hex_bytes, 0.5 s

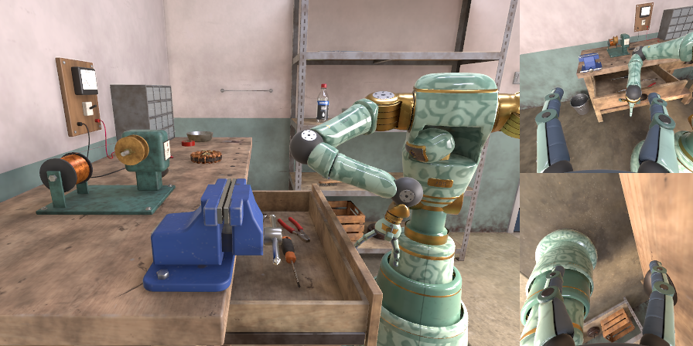R 282 387 656, -26 96 10, -90 -28 32, 83, tips 0 -50 96, 0 50 97. L 524 10 512, -97 21 13, 17 17 97, 83, tips 0 50 96, 0 -49 97. Camera 1162, 0 27 96, 100 0 0

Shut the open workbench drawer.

8C59E68AB75480B8030008008008008008008007FD8027F3800800800000800800800800800800
